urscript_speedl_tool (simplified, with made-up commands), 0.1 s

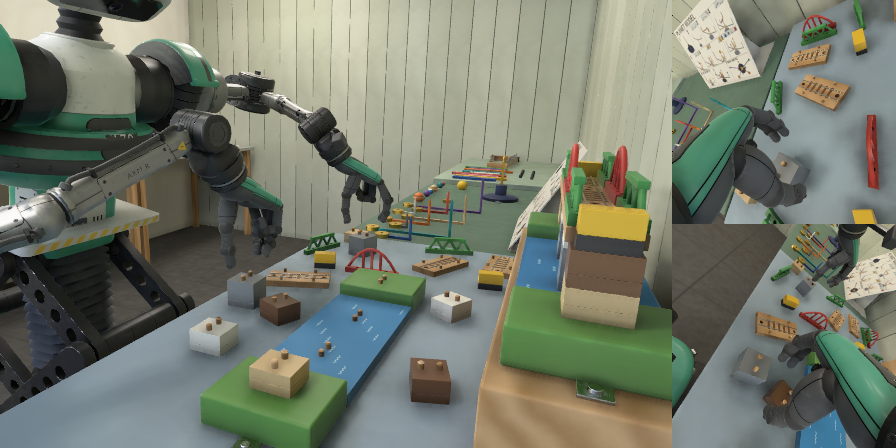R -135 230 746, 1 100 0, 49 0 87, 59, tips 15 10 124, 24 84 126, 6 83 125, -10 40 66, -21 39 60. L 70 233 1048, 1 100 -1, -97 1 -26, 65, tips 16 -6 124, 24 -87 125, 6 -87 125, -10 -40 66, -21 -39 59. Base. Camera 331, 1 23 97, 100 -2 0

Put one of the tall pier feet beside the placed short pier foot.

right: speedl(in_tool([0.063, 0.089, 0.051, 0.03, -0.01, -0.36]), a=5)
right: rq_move(98)
right: set_thumb([0.000, 0.000, 0.000])
right: set_index([0.000, 0.000, 0.000])
right: set_middle([0.000, 0.000, 0.000])
right: set_ring([0.000, 0.000, 0.000])
right: set_little([0.000, 0.000, 0.000])
left: speedl(in_tool([-0.144, -0.048, 0.019, 0.01, -0.10, -0.71]), a=5)
left: rq_move(82)
left: set_thumb([0.000, 0.000, 0.000])
left: set_index([0.000, 0.000, 0.000])
left: set_middle([0.000, 0.000, 0.000])
left: set_ring([0.000, 0.000, 0.000])
left: set_little([0.000, 0.000, 0.000])
set_base([0.000, 0.000, 0.00])
